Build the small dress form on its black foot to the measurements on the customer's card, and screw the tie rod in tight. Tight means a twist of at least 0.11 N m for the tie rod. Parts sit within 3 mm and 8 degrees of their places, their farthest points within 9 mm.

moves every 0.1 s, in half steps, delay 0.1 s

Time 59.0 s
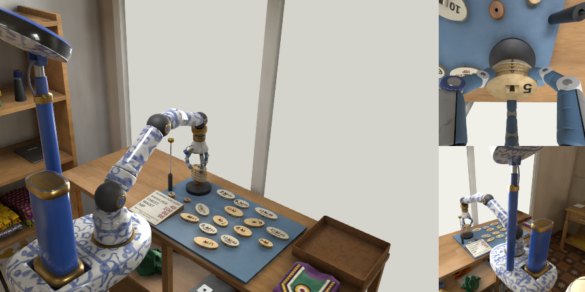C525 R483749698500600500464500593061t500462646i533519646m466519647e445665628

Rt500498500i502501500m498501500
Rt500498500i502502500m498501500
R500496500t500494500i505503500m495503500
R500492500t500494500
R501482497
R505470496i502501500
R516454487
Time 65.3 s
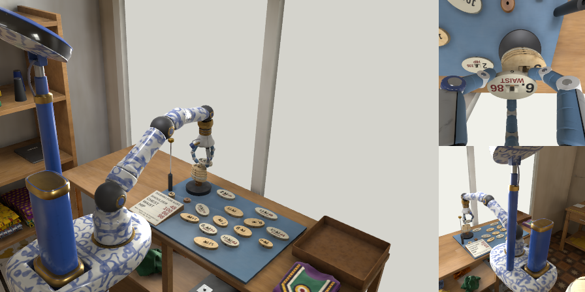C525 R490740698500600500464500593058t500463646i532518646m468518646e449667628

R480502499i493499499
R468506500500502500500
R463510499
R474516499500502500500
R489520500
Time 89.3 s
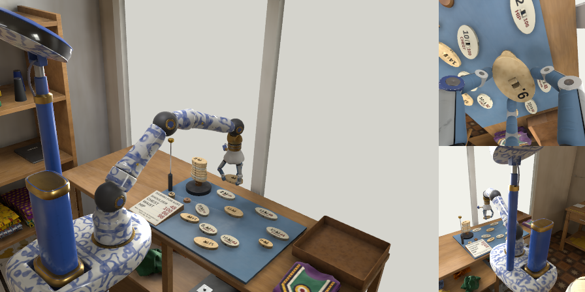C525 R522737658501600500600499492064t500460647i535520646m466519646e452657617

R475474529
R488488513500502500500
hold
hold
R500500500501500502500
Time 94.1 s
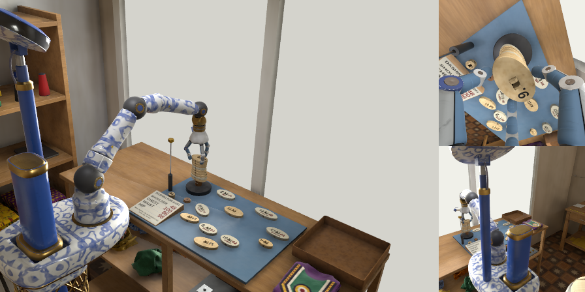C525 R483736698500600500599500483069t500457647i538522647m464521646e418656650

R499480498i503502500
R498468494
R494454474500496500500
R488450451500490500500
R479472418500484500500
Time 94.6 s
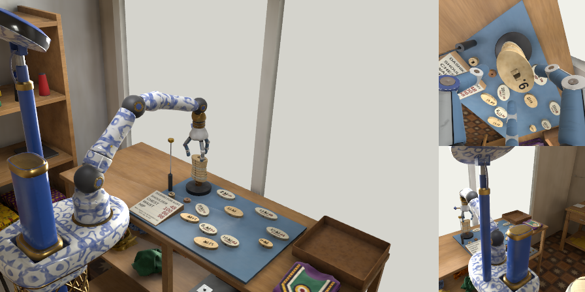C525 R483729695501600500599500484080t500452647i542524647m459524646e417653648

R474502399498478501500
R480536405498474501500
R494564419498470501500
R517586427498468501500
R535596429498466501500
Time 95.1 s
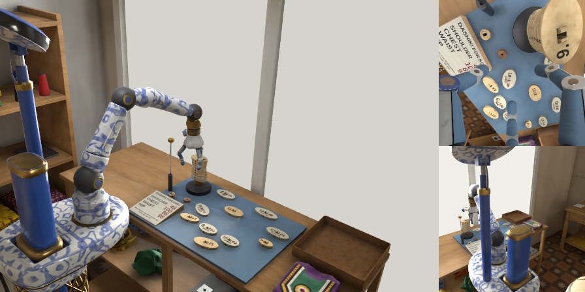C525 R478733673501600501600499505080t500452647i542524647m459524646e411641635

R543598430498466501500
R547598433500468500500
R543596440500474500500
R536588449499480498500
R523568470499488498500
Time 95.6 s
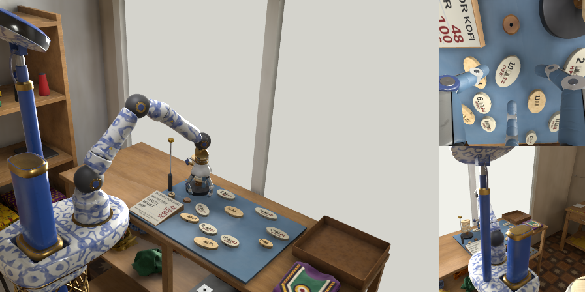C525 R489759655499600500594501533080t500452647i542524647m459524646e426648634

R509544486
R502520495
hold
hold
R501498502500498500500
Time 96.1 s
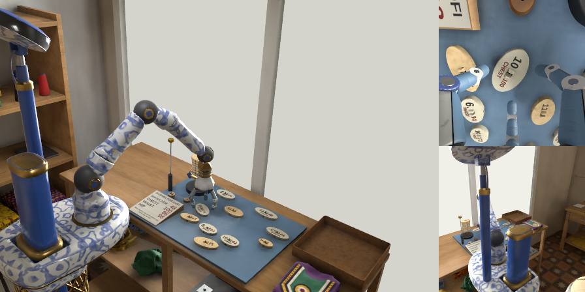C525 R492770650500600500592500538080t500452647i542524647m459524646e432653634

hold
R500500500
hold
R500506500
R500514500
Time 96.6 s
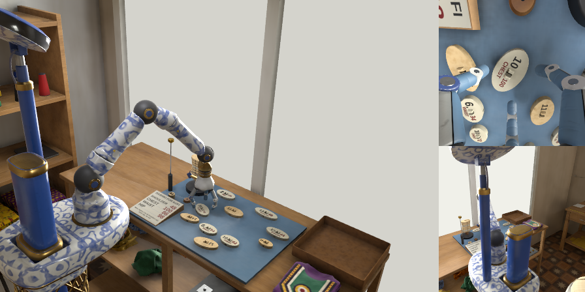C525 R492770650500600500592500539080t500452647i542524647m459524646e432653634

R501524502
R500532500
R502528499
R502518499
R500508500
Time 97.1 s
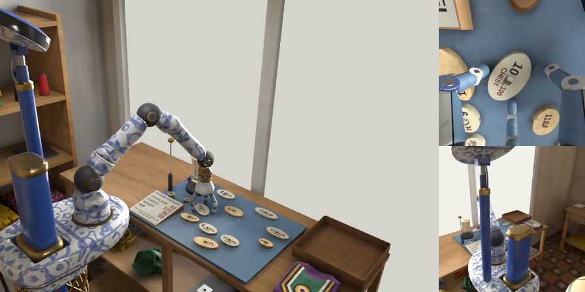C525 R492776651500600500592501539080t500452647i542524647m459524646e435657635

hold
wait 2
Rt500506500i495497500m505497501
Rt500511500i490494500m509494501
Rt500512500i490494500m510494500
Rt500503499i497498499m503498499
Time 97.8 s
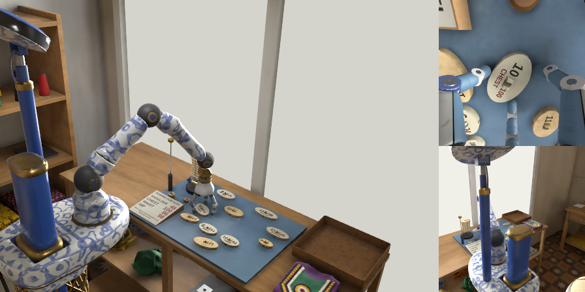C525 R492777651500600500592500539071t500457647i538522647m462522647e435657635

Rt500504498i494496498m505497498
Rt500505498i492495498m507496498
R500492500t500507499m508495499
R500480500m507496499
R500458504502498499500i492495499
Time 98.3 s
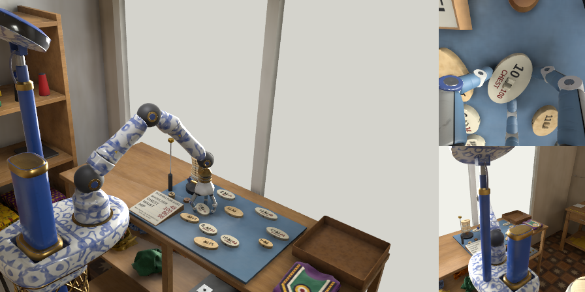C525 R492776651500600500592500539066t500459646i535521646m465520646e435657635

R497430514500494500500
R496408527500488500500
R495398543500482500500
R493396554500476500500
R492398563500474500500i493494498
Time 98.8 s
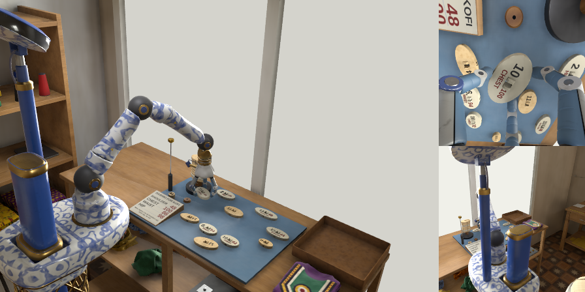C525 R491754658500600501587499549066t500459646i535521647m465520646e427649633

R492402568498472501500
R493404571498472501500
R494410578500474500500
R492422589500474500500
R491448594500478500500
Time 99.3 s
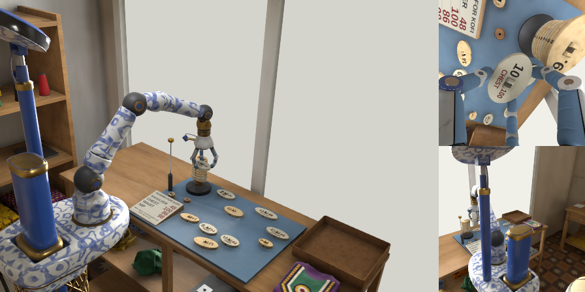C525 R489729677501600500573500569066t500459647i536520647m466520646e422646634

R491478594500482500500
R493504576500488500500
R497518546
R498516522502498499500
hold
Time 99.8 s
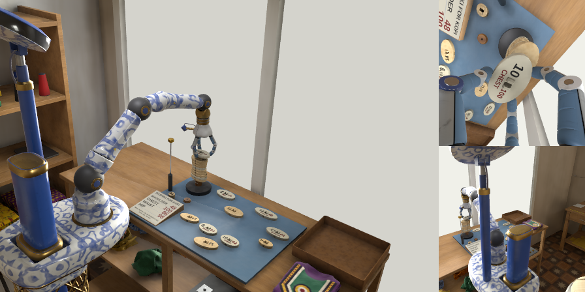C525 R487726695500600499564500577066t500459647i536520647m466520646e424654643

Rm506495499
R500500500
hold
R498502505
R494504513
R490512519
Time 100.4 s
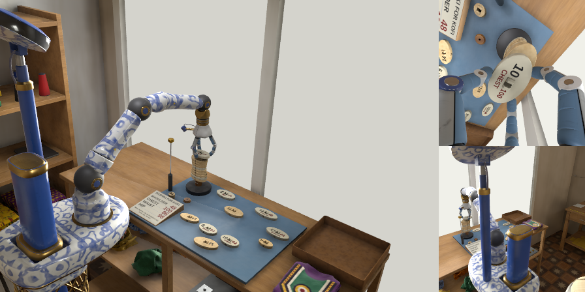C525 R487727696501600500564499577066t500459647i535520647m465520647e424654644

R488520520
R493522516i494493499
R498518507
R500512500
R499506498
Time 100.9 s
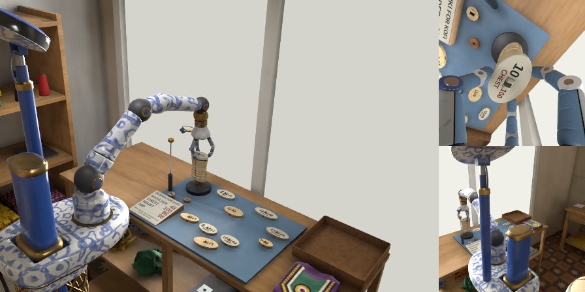C525 R485732700501600500564499577066t500458647i536520647m466520647e424657646

R499502498
R500504500
Re496502506
hold
hold
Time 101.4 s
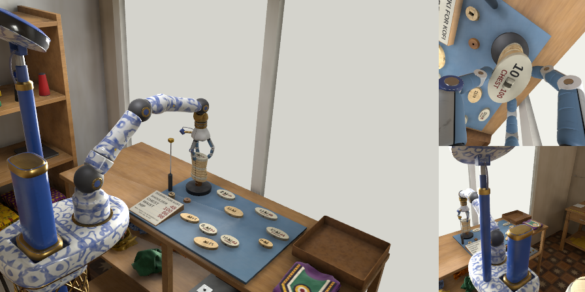C525 R485733700501600500564499577066t500458647i536520647m466520647e424657647

hold
Rt500504499i496497499m502498499
R500500500t500499500i499500500m500500501
Ri501500500m499500500
Rt500498500i502501500m499501500
Rt500498500i502501500m498501500
Rt500497500i503501500m497501500
R500496500t500494500i506504500m493504500
R500492500
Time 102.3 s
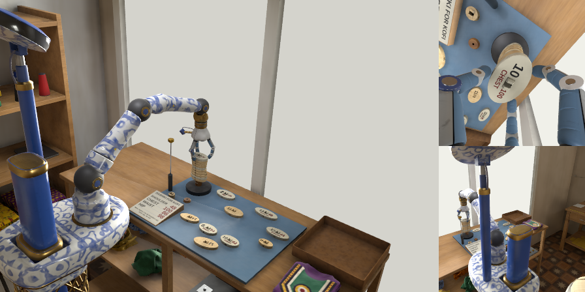C525 R485733700501600500564499577073t500454647i539521647m463521647e424657647

R499482498
R504470494
R518456476500494500500
R535452452500486500500
R553466428500474500500
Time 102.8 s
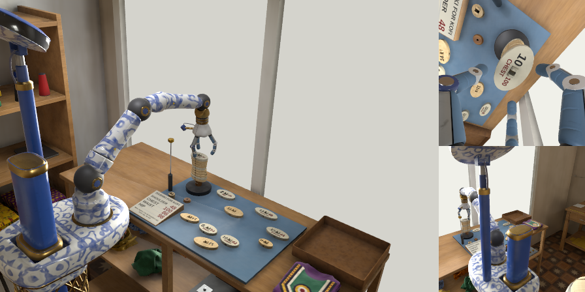C525 R488725697501600500561499579084t500450647i543525647m457525647e424655645

R568488409498464501500
R573518405498458501500
R570542409498454501500
R564564417498450501500
R559578426500446500500
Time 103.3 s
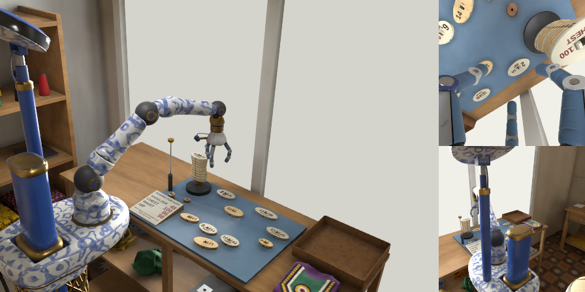C525 R505728674500600500529500596084t500450647i543525647m457525647e433655635

R552590430500446500500
R549594434499448498500
R549596438499452498500
R548596441499456498500
R542592447499464498500
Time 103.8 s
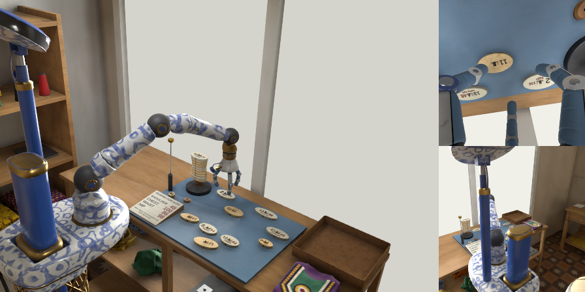C525 R519753656499600500482499598084t500450647i543525647m457525647e446664627

R533584457499472498500
R520564473499484498500
R510540487500494500500
R503518497500498500500
hold
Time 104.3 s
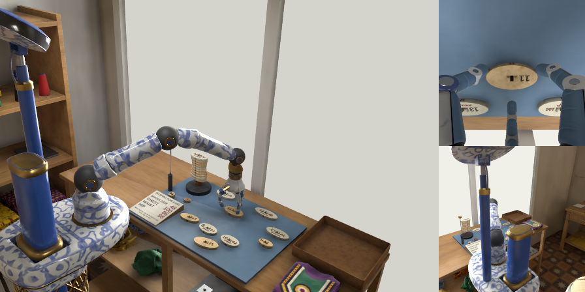C525 R525770648499600500465499594084t500450647i543525647m457525647e454676623

hold
hold
hold
R498506501499500498500t500501500i499500500
R499516503t500504500i495497500m505497500
R501522502t500502500i498499500m501499500
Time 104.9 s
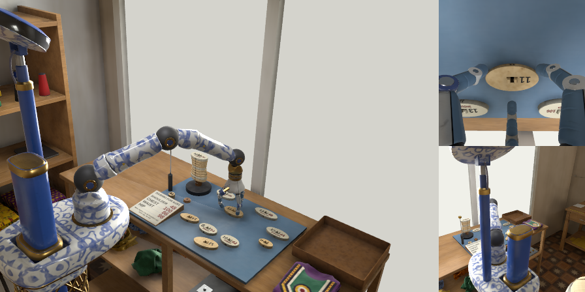C525 R525771648500600500465500594083t500450647i543525647m457525647e454676623

R500526500500502500500t500504500i495498500m505497500
R500524500t500499500i501501500m499501500
R500518500
R500510500
hold
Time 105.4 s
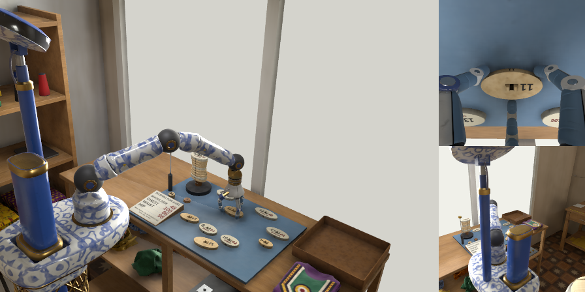C525 R525777648500600500466500594079t500452647i541524647m459524647e455679624

hold
Rt500503500i498498500m502498500
Rt500508500i493496500m507495500
Rt500512500i490494500m510494500
Rt500511500i490494500m509495500
Rt500502499i497498499m504498499
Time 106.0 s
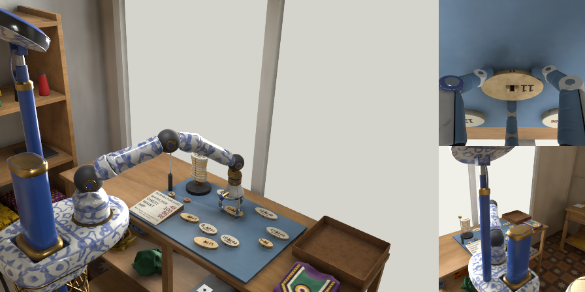C525 R525777648500600500466500594067t500460647i537522647m464521647e456679624

Rt500504498i492495498m508495497
R502498499i492496498m508494497
R500486500
R499470503i493498499
R492444512
R485420521
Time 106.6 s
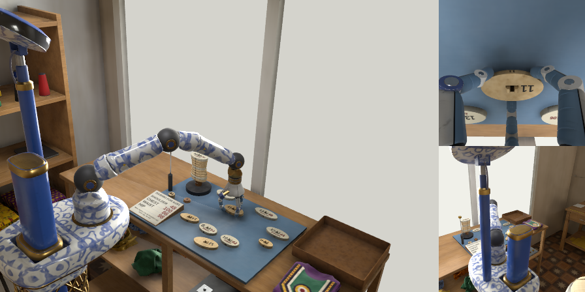C525 R525774649500600500466500594066t500459646i536520646m464520646e455677624

R471406537
R462402551
R457404562
R453408566500498500500
R451412566
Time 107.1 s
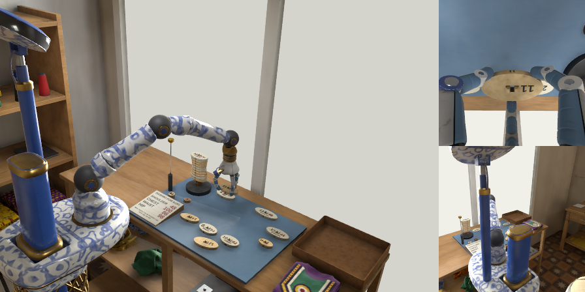C525 R518751659501600500466500594066t500460646i536520646m464520646e446664627

R450410569
R452412570
R450416571
R445426575
R441440581
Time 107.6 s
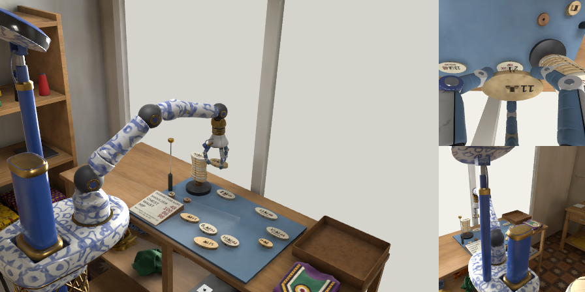C525 R505727678501600500465501594066t500460646i536521646m464520646e436656633

R444466582
R450492575
R465510552501498502500
R479518528
R493512509
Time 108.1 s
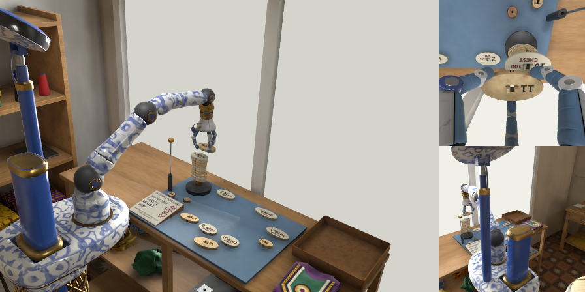C525 R491720697501600499464501593066t500460646i536521646m464520646e431658641

R499504503
Ri493499499
hold
R499500498
R491504499e488492502
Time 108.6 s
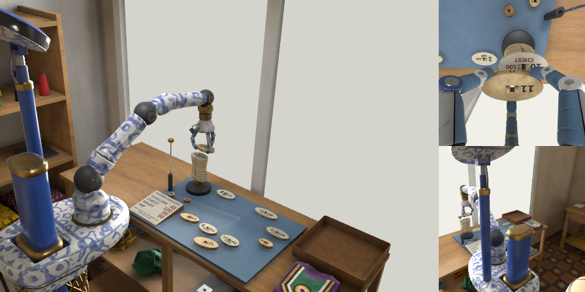C525 R490722698500600500464500593066t500460646i536521646m464520646e430658642

R480510499500502500500
R470516499
R465522499500502500500
R476524499
R489524500
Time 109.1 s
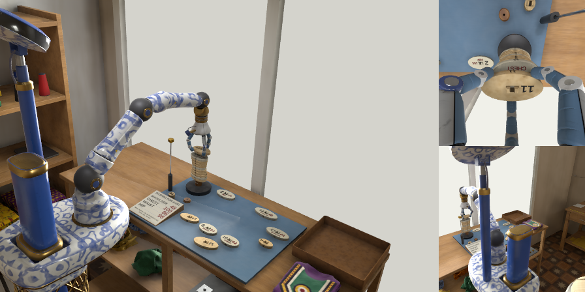C525 R484725698500600500465500594066t500460646i535521646m464520646e426653641

R498520501
R500514500
R500508500
hold
hold
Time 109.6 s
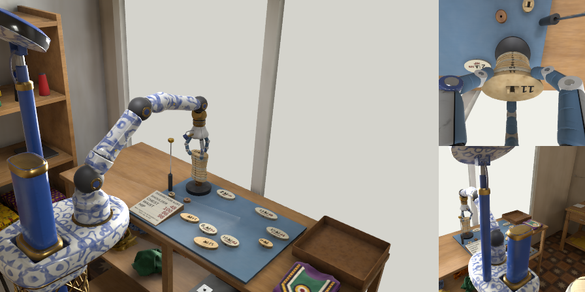C525 R483730698500600500466500594066t500460646i535521646m464520646e425653641

R500500500t500502500i497499500m504498500
Rt500499500i500500501m501500500
R500498500i501501500m499500500
Rt500498500i501501500m499501500
Rt500498500i502501500m498501500
Rt500497500i503502500m498501500
R500496500t500493500i506503500m495503500
R500492500m495503500
R499482498
R500472494
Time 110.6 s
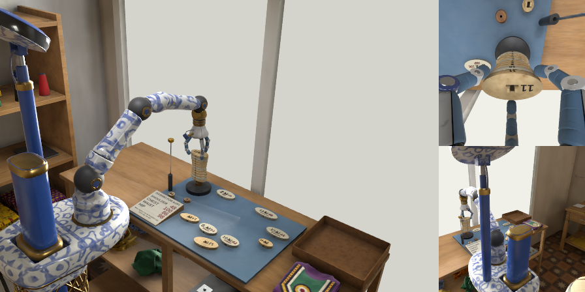C525 R483729698500600500466500594080t500452646i541524647m458523647e425653641

R503458480
R504450460500498500500m500501500
R507466429500496500500
R509494402500496500500
R512520388500494500500
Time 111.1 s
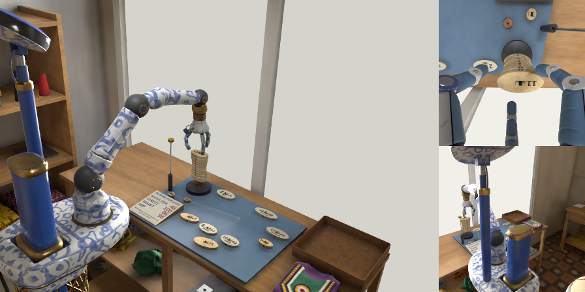C525 R484719689501600500464500593083t500451646i543525647m457525647e423647635

R513536385498494501500
R512546386498492501500
R511552391498492501500
R511554391498492501500
R513554390498492501500
